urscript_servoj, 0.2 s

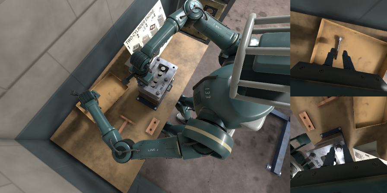R joints 110 -2 -98 82 -68 85 -2, 404 92 225, -1 0 -100, 99 -12 -1, 26. L joints 72 39 -72 65 -111 74 21, 636 305 75, 29 -2 -96, -5 -100 0, 26. Torso joints 354. Base. Camera 230 339 898, 17 -27 -95, -86 -52 -1
servoj([1.9244, -0.0286, -1.7126, 1.4296, -1.1917, 1.4800, -0.0348]) # right
rq_move(196) # right
servoj([1.2589, 0.6844, -1.2507, 1.1321, -1.9432, 1.2939, 0.3735]) # left
rq_move(194) # left
set_torso([0.354])
set_base([0.000, 0.000, 0.0000])

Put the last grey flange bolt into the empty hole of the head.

servoj([1.8784, -0.0221, -1.6612, 1.4308, -1.2461, 1.5207, -0.5298]) # right
